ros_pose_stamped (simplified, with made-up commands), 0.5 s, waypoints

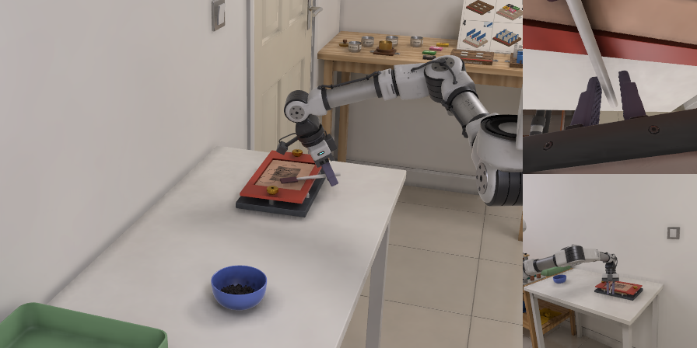R 666 -336 46, -37 -20 -91, 46 -89 1, 23. Base. Camera 276 1358 825, 30 -86 -41, -95 -33 0
pose: {position: {x: 0.6655, y: -0.3362, z: 0.0459}, orientation: {x: 0.949, y: 0.232, z: -0.208, w: 0.055}}
gripper: {position: 0.0226}
base: {forward: 0.0000, left: 0.0000, turn_left: 0.000}

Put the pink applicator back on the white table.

pose: {position: {x: 0.6724, y: -0.3332, z: 0.0441}, orientation: {x: 0.943, y: 0.235, z: 0.229, w: -0.054}}
base: {forward: -0.0002, left: -0.0001, turn_left: 0.000}
